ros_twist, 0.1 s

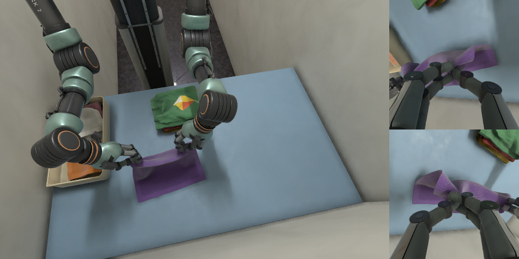R 540 -72 170, -4 41 -91, -44 81 39, 0, tips 0 0 143, 12 0 143, -12 8 147. L 526 101 170, 4 -38 -92, 41 85 -34, 0, tips 0 6 145, 12 -9 145, -12 -7 148. Base. Camera 724 96 760, -39 8 -92, 19 98 0

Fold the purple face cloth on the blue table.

right_twist: {linear: {x: -0.023, y: 0.000, z: -0.030}, angular: {x: 0.01, y: 0.04, z: 0.11}}
right_gripper: {position: 0.001}
right_thumb: {thumb_x: 0.000, thumb_y: 0.000, thumb_z: 0.000}
right_index: {index_x: 0.000, index_y: 0.000, index_z: 0.000}
right_middle: {middle_x: 0.000, middle_y: 0.000, middle_z: 0.000}
left_twist: {linear: {x: -0.036, y: 0.001, z: -0.030}, angular: {x: -0.08, y: 0.05, z: 0.08}}
left_gripper: {position: 0.000}
left_thumb: {thumb_x: 0.000, thumb_y: 0.000, thumb_z: 0.000}
left_index: {index_x: 0.000, index_y: 0.000, index_z: 0.000}
left_middle: {middle_x: 0.000, middle_y: 0.000, middle_z: 0.000}
cmd_vel: {linear: {x: 0.000, y: 0.000}, angular: {z: 0.00}}
